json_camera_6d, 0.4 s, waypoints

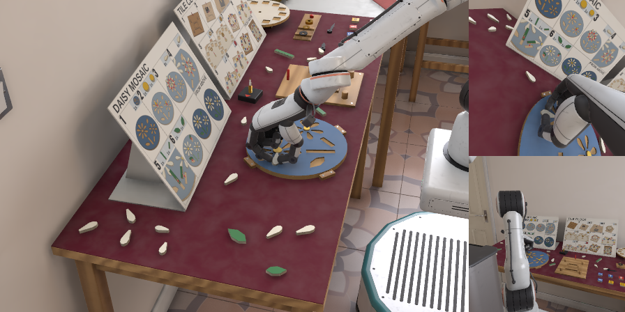R 101 14 1550, 9 79 60, -92 -16 35, 2, tips 24 48 155, 26 81 157, 9 63 97, -14 59 86, -31 57 78. Base. Camera 969, -3 -79 -61
{"arm": {"position": [0.101, 0.014, 1.550], "rotation": [-0.379, 0.586, -0.716, -0.921, -0.164, 0.353], "gripper": 0.002, "thumb": [0.024, 0.048, 0.155], "index": [0.026, 0.081, 0.157], "middle": [0.009, 0.063, 0.097], "ring": [-0.014, 0.059, 0.086], "little": [-0.031, 0.057, 0.078]}, "base": [0.000, 0.000, 0.000]}

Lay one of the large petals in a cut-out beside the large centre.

{"arm": {"position": [0.102, 0.013, 1.550], "rotation": [-0.371, 0.588, -0.718, -0.924, -0.158, 0.347], "gripper": 0.004, "thumb": [0.024, 0.046, 0.155], "index": [0.026, 0.082, 0.157], "middle": [0.009, 0.063, 0.097], "ring": [-0.014, 0.058, 0.087], "little": [-0.030, 0.057, 0.078]}, "base": [0.000, 0.000, 0.000]}
